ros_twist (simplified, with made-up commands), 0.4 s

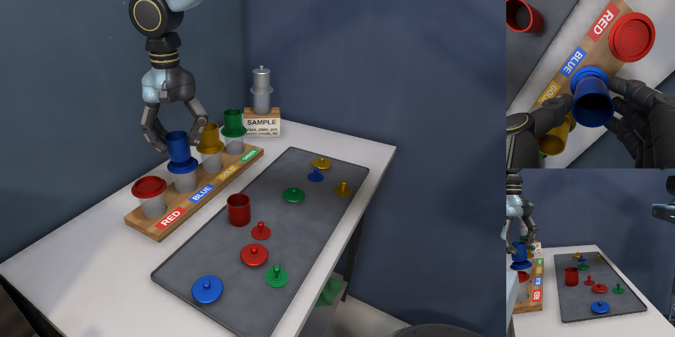R 811 293 171, 1 0 -100, 71 71 1, 50, tips 0 -35 176, 30 31 178, 0 38 179, -30 30 177. Camera 218 680 530, 56 -62 -55, -75 -66 -2

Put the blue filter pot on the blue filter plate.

twist: {linear: {x: -0.002, y: -0.003, z: -0.006}, angular: {x: 0.02, y: 0.00, z: 0.00}}
gripper: {position: 0.035}
thumb: {thumb_x: 0.000, thumb_y: -0.005, thumb_z: 0.000}
index: {index_x: 0.000, index_y: 0.003, index_z: 0.000}
middle: {middle_x: 0.000, middle_y: 0.000, middle_z: 0.000}
ring: {ring_x: 0.000, ring_y: 0.000, ring_z: 0.000}
